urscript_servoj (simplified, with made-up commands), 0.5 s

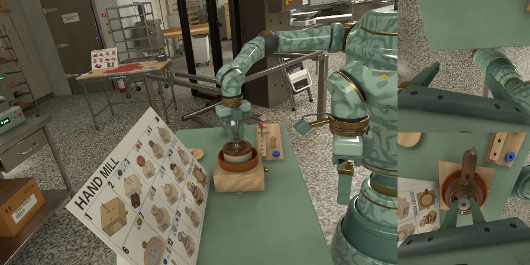R joints 100 11 -105 73 -109 93 -71, 528 -40 171, 0 0 -100, -97 -24 0, 29. L joints 116 79 -110 133 127 -106 64, 334 331 219, 0 0 -100, -39 -92 0, 108. Torso joints 377. Base. Camera 582 825 598, 8 -91 -41, -99 -2 -14
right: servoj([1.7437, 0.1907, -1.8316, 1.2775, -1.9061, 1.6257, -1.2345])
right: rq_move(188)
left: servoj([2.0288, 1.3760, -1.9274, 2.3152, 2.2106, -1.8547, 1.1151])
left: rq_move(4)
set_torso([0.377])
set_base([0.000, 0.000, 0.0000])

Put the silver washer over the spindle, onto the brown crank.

right: servoj([1.7095, 0.1911, -1.8366, 1.2757, -1.9185, 1.5913, -1.2170])
right: rq_move(202)
set_base([0.000, 0.000, -0.0004])
